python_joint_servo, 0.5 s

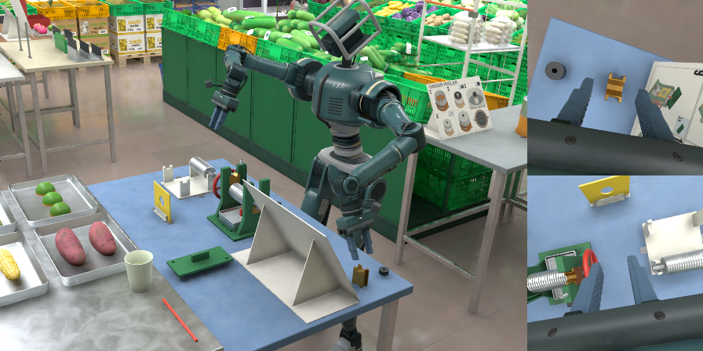R joints 111 29 -100 92 -95 79 67, 562 -111 1167, 43 -3 -90, -5 -100 0, 31. L joints 87 64 -108 67 -109 75 102, 483 601 958, -2 43 -90, 100 5 0, 52. Torso joints 479. Base. Camera 1632 1635 1861, -55 -74 -40, -81 59 3
right.servo_j([1.929, 0.504, -1.741, 1.609, -1.664, 1.388, 1.165])
right.gripper.move(0.031)
left.servo_j([1.525, 1.118, -1.883, 1.162, -1.903, 1.302, 1.788])
left.gripper.move(0.052)
torso.move(0.479)
base.move(0.000, 0.000, 0.000)

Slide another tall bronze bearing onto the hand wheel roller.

right.servo_j([1.929, 0.504, -1.741, 1.610, -1.664, 1.388, 1.166])
left.servo_j([1.423, 1.058, -1.883, 1.057, -1.886, 1.205, 1.794])
